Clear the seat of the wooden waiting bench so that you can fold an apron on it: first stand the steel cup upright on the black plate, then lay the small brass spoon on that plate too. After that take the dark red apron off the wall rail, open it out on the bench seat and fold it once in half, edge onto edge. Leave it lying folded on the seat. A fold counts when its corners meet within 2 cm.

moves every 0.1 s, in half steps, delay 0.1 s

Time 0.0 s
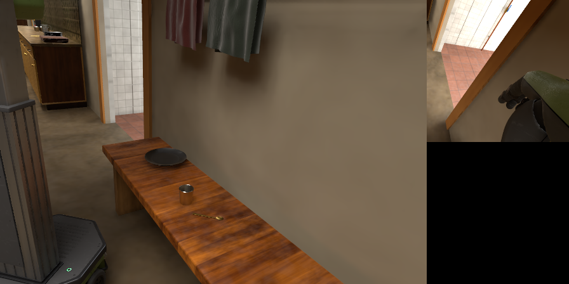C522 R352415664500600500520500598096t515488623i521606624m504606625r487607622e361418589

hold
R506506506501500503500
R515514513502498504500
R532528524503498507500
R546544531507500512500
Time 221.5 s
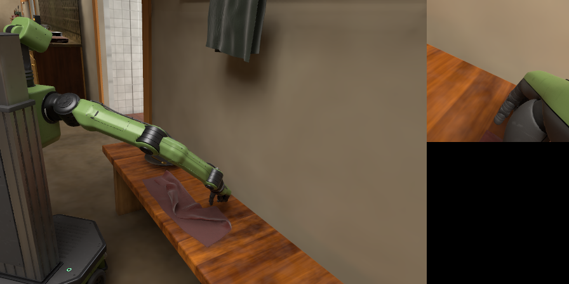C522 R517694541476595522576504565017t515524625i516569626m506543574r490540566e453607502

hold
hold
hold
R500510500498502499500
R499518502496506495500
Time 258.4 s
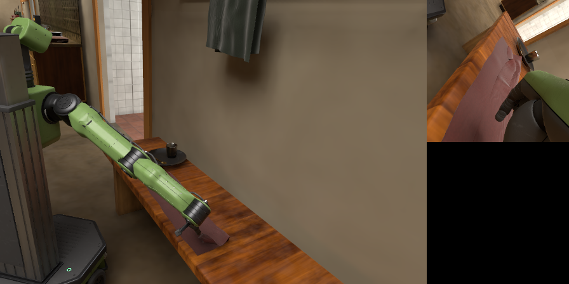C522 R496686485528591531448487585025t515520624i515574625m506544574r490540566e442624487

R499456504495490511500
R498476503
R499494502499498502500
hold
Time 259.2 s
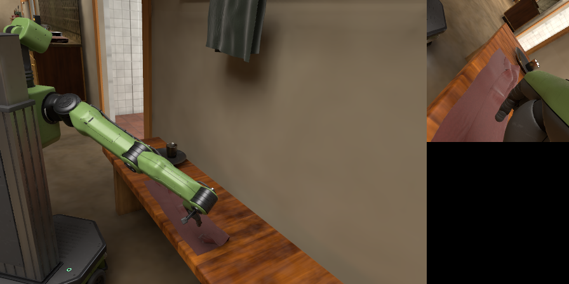C522 R496679485520593529446486583022t515521624i515573625m506544574r490540566e444619488

R509506504491530520500t500501500i500499500m500499500r499500500
R513508506489540527500t500508499i500493499m500500499r500500499
R514510507488544528500t499497501i499502501m500500502r500500501
R514512507490546529500m500500501
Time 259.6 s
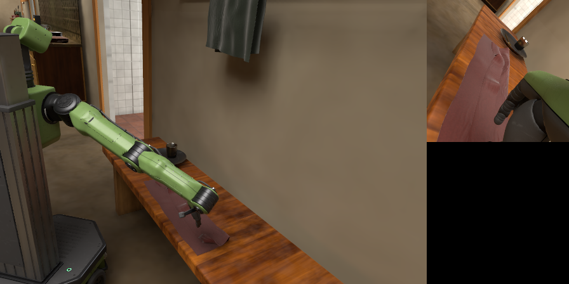C522 R498681486508598517474486596012t515528624i516567625m506544573r490540565e445619489

R514510505491548528500
R515510503492550526500t500498500
R515510503494550527500
R515510503495550525500
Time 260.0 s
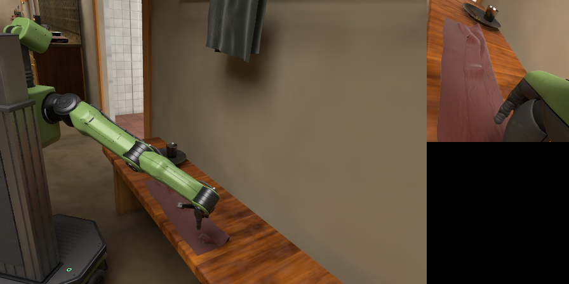C522 R501683487492599511514490599018t515524625i515570626m506543574r490540566e445619489

R514510500498550525500
R514510497498552525500
R515512496499552523500
R516512498501552523500
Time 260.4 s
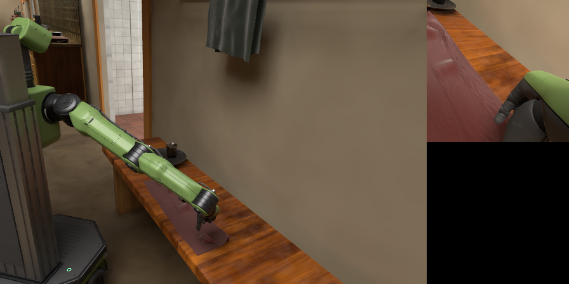C522 R503685487479597514547497588018t515524625i515570626m506543574r490540566e445620489

R514512497501550523500
R512514496503546521500
R511512495503536514500
R507508497502524508500
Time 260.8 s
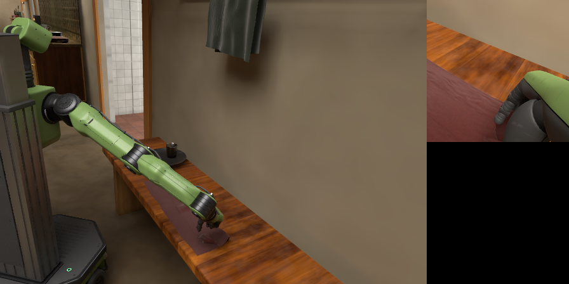C522 R506688487471592525574506566018t515524625i515570626m506543574r490540566e444621489

R504504498501512506500
hold
hold
R498516499498500499500
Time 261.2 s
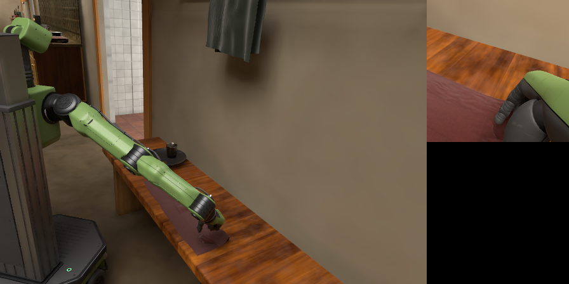C522 R506689487470591528579508560018t515524625i515570626m506543574r490540566e444622488

R497532501495502497500
R498532499
R498524499498502496500
R498522499498502496500
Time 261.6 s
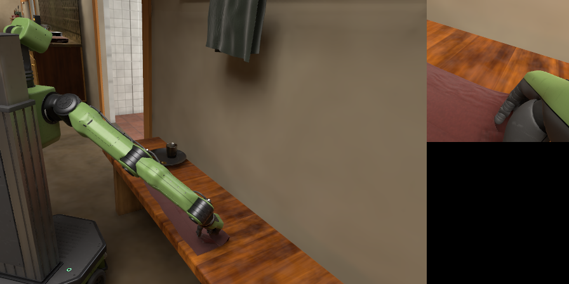C522 R506695486472592526580508559018t515524625i515570626m506543574r490540566e443623487

R498520499497502498500t500501500i500498500
R498510499t501508499i501492499r500500499
R497502498501500498500t500504500i500496500r500501500
R497500498504500498500t500506499i500494499
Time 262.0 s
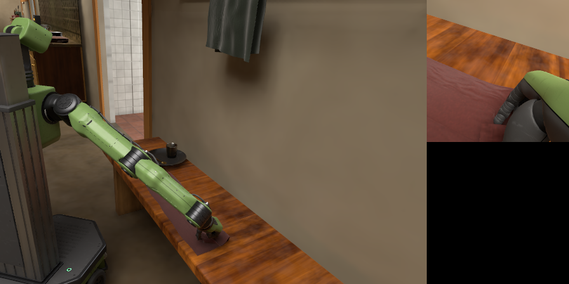C522 R506698486473593525581508558012t515527624i516565625m506543574r490540566e442624487

R497500498504500498500t501515496i502485495m500500497r500500498
R497500498504500498500t502525491i504475490r500500497
R497500498t503523491i504478491m500500497
R497500498t502517493m500500497r500500497
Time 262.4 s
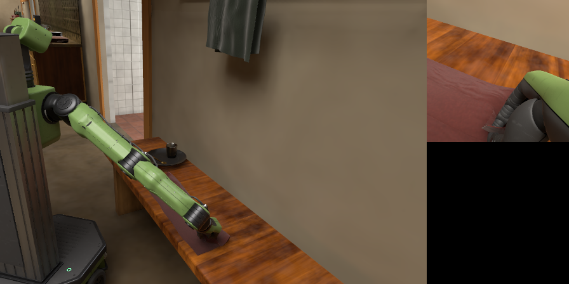C522 R505698486475593528581505558000t516540621i517552621m506543571r490541563e441626487

R497500498t502517493m500500497r500500497
R497500498t502519492i503485493m500500497
R497500498501500503500t502519492i503484493m500500497r500500497
R496498499499500504500t502519492i503483492m500500497
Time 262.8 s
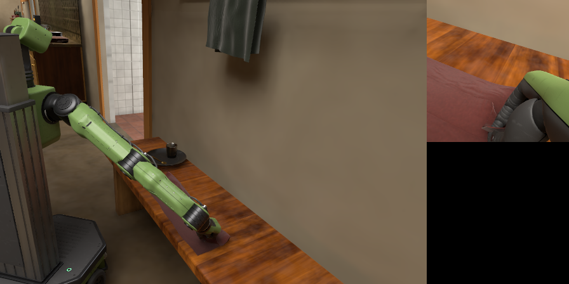C522 R504698485474592528581505558000t516541622i517551622m506544567r490541560e441626487

R498498499498500503500t502520491i503482491m500500497r500501497
Rt502521491i503482491m500500497
Rm500501498r500501498
Rr500501499
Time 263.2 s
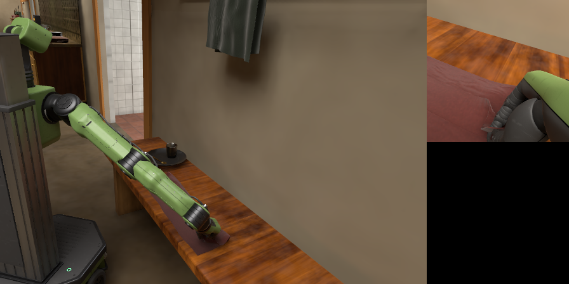C522 R504698485473592527581507558000t517541622i518551623m506544564r490542557e441625487

Rt502521490i503481490m500501499r500501499
Rt502522490
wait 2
R500490500497492498500i504480490
R501480498494482494500
R499474497494474491500
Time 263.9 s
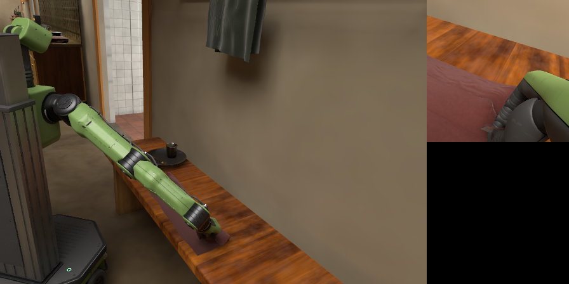C522 R504697485473593526580507560000t516541622i517551623m506545563r490543556e441625487

R501470496492470490500
R502464489489462488500i504480490
R505458486485456483500e512474503
R505456482485452480500t503523490
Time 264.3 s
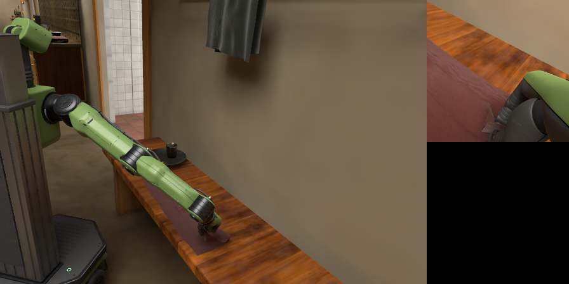C522 R505691483476596513564506576000t515541622i517550623m506545563r490543556e443621487

R503458478485450480500i504479489
R501470474486454481500
R499480473488458482500
R496490481490466486500t505523489
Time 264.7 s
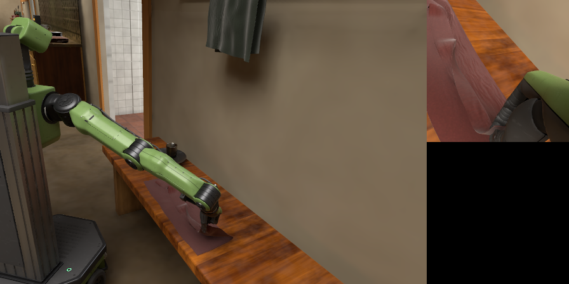C522 R506682477491599494531508595000t513542622i517551624m506545563r490543556e445615487

R497496486494476491500i504478488
R497500493498488496500
hold
R500500500500500500500
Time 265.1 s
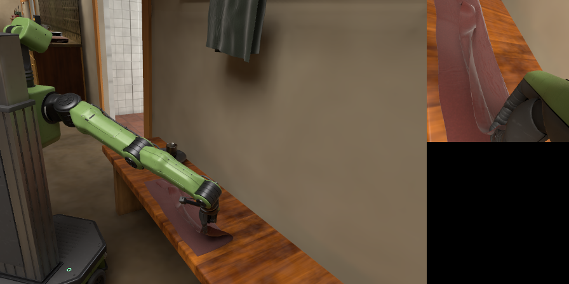C522 R506682474499599490517510598000t512543622i517551624m506545563r490543556e445614487

Rt506522490
hold
hold
hold
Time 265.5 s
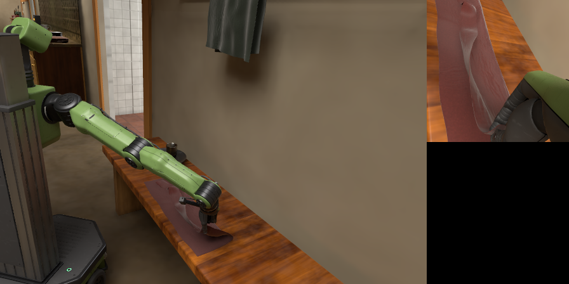C522 R506682474499599490517511598000t512543622i517551624m506545563r490543556e445614487

hold
hold
hold
hold
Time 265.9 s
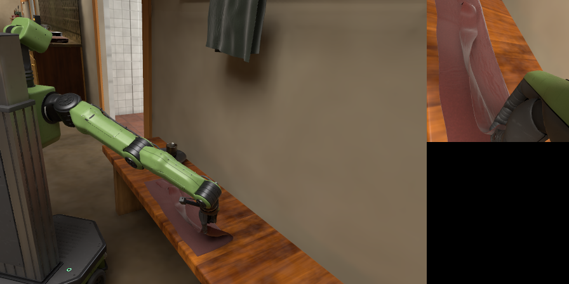C522 R506682474499599490517511598000t512543622i517551624m506545563r490543556e445614487

hold
hold
R498500499500498500500
R493506496501490496500
R487514491500478493500
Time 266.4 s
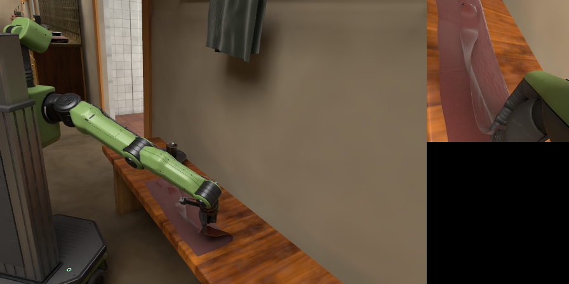C522 R506682474500599490514510599000t512543622i517551624m506545563r490543556e445615487

R481524489501466488500
R479532488500458483500
R481540489499458480500
R482540490499460480500
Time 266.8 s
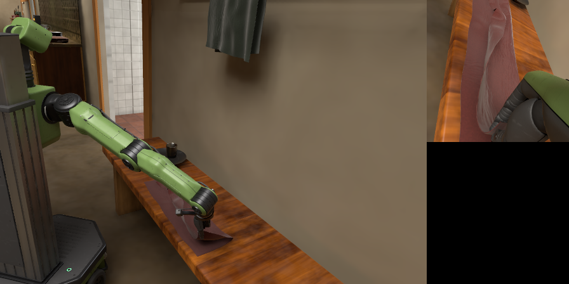C522 R502689471514599492487510599000t511544622i517551624m506545563r490543556e443616484

R487534494501468481500
R493528496501476484500
R497524498499482487500
R497520498500486490500
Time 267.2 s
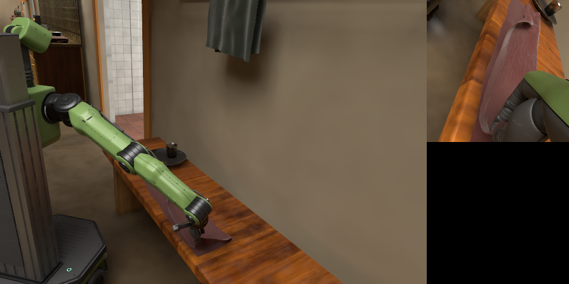C522 R501696470528596496469513594000t511544622i517551624m506545563r490543556e441617482

R498512499499492494500
hold
hold
hold
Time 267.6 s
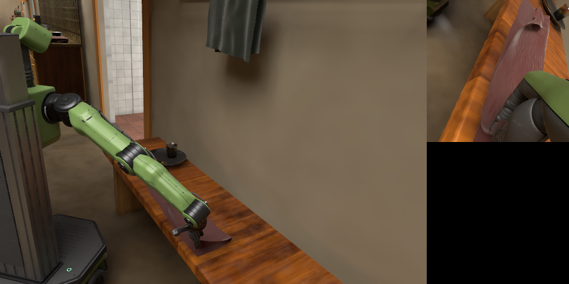C522 R501697470530595497466514593000t511544622i517551624m506545563r490543556e441618481

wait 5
Rt507520491i504479489
Rt506510496i502488495m500499503r500499503
Rt505494501i499504500m500499504r500497506
Rt505486502i498513501m500500507r500499506
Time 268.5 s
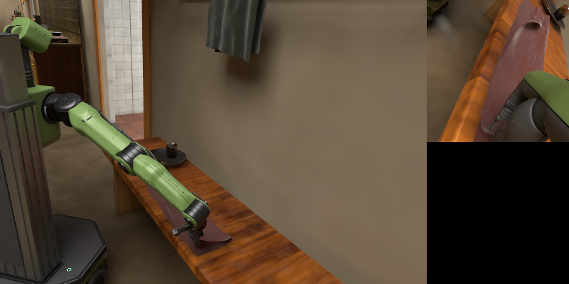C522 R501697470530595497466514593000t510544622i517551624m506545563r490542556e441618481

Rt505485503i497515502m500500505r500499506
Rt503489502r500500505
Rt500496501i499503501m500500502
Rm500500502
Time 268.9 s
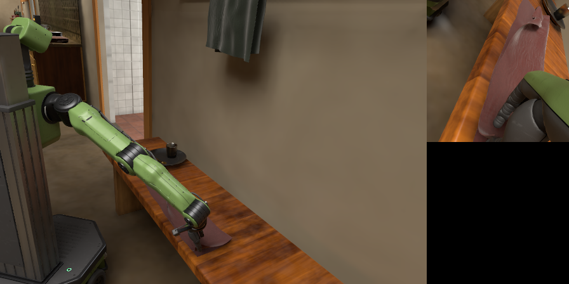C522 R501697470530595497466514593011t515528625i515565626m507544570r490540565e441618481

R499500497501500498500t499498500i500502500m500500502
R504500491501502496500m500500502
R507498486497502493500
R510496482497502493500m500500502
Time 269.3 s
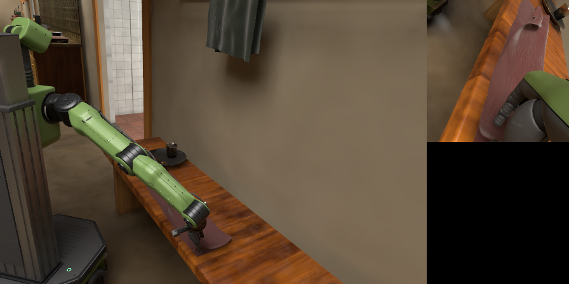C522 R501697469532595497467515593013t515527625i515566626m507544572r490540566e441618481

R510494482497504493500
R508492484499504494500
R507486486501504496500
R507474490502506501500
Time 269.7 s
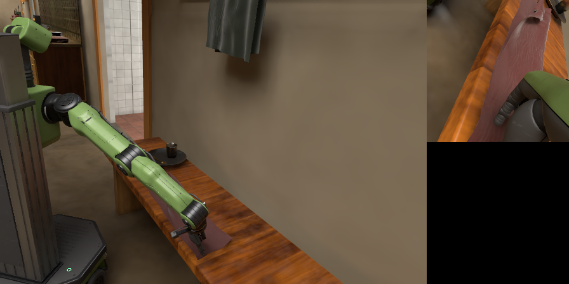C522 R503695465537593494470518594015t515526625i515567626m507544574r490540566e440620481

R506460499503508507500
R504448512505514518500
R501444527506518526500
R497450539508522532500
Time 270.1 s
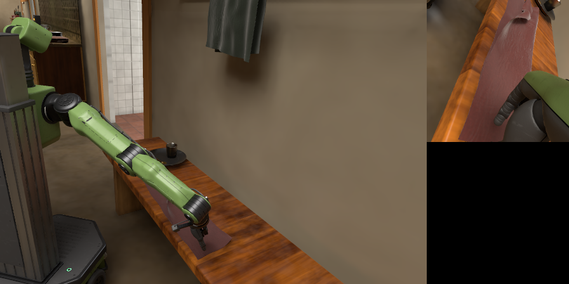C522 R504686466528596494477513596015t515526625i515567626m507544574r490540566e443617484

R495460543508522532500
R494474537506518526500
R494486527505512518500
R497494515502504508500
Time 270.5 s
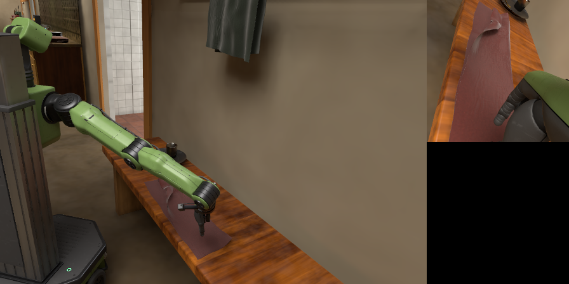C522 R502679475507600496490505599015t515526625i515567626m507544574r490540566e445615487

R498498506501500503500
hold
hold
R498498521505498503500t500496500i500504500
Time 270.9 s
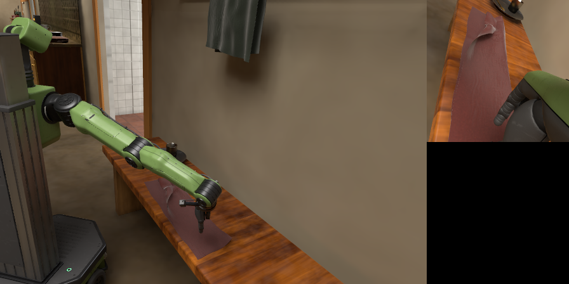C522 R502679476504600496490504599015t515526625i515567626m507544574r490540566e446614487

R497494547512496508500t500488500i500512500
R496490577521496512500t500486500i500514500
R494490602528494516500
R491492620531492519500
